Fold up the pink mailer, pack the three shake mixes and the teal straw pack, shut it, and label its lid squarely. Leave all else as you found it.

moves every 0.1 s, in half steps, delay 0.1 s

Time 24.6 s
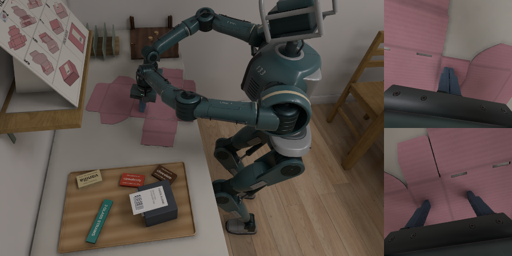C548 R464739522501600500600499493084e523658560 L454735484485599498401485506000e505667426

hold
hold
L503488502503500499500
L514460496
L539458497
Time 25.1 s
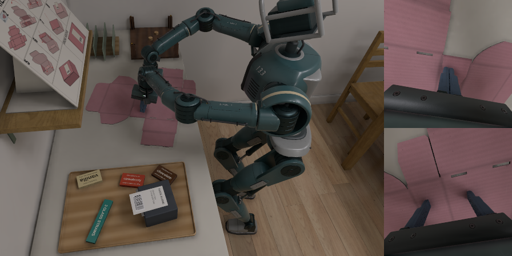C548 R464739522501600500600499493084e523658560 L456731485483599501402483506000e504666422

R502528501499500502460 L560478500501500498540
R502504501499500502460 L542498503503500495540
R501480505499500502460 L508508502506500490540
R497468526503500502460 L491512500508500486540e500506500
R494466547506500501460 L493510500508500486540
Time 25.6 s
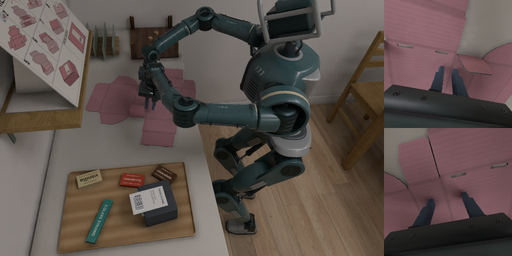C548 R464735524501600501600499493053e524656562 L463730485489599505401489506028e503665417

R494486563507500500460e511486518 L493510500509502489540
R493498569507500500460 L491514500510502487540
R493502572509500500465 L492516498507500488538
R493504572509500500500 L493518500506500490500
R495506573510500499500 L496522502504500493500
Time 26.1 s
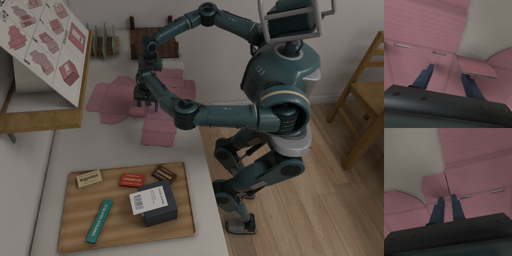C548 R462733540501600507600500494012e527655566 L461732485499599511400498506068e504668417

R495504573510500499500 L497524501502500497500
R493502572509500500500e507496511 L500524500
R494508568509500500500 L500524500
R495528541 L500526500
R498550512 L500534500500500500500
